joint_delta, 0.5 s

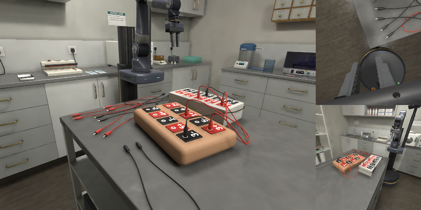R joints 0 10 92 0 69 0, 451 -1 1150, 15 -1 -99, -1 -100 1, 28. Torso joints 549. Base. Camera 1292 -794 1170, -74 58 -34, 62 79 2

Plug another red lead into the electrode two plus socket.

R501500500501500499500 B513407500
